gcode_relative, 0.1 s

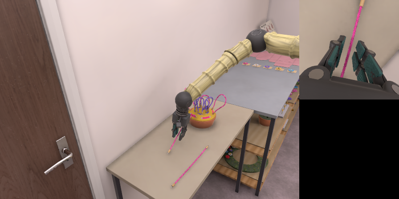R 821 -7 65, 16 -2 -99, 99 6 16, 28. Base. Camera 282 865 847, 56 -68 -48, -79 -61 -8

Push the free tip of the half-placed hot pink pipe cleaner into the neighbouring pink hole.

G91 G1 X-1.4 Y1.8 Z-6.1 A0.2 B0.1 C0.5 S19.2
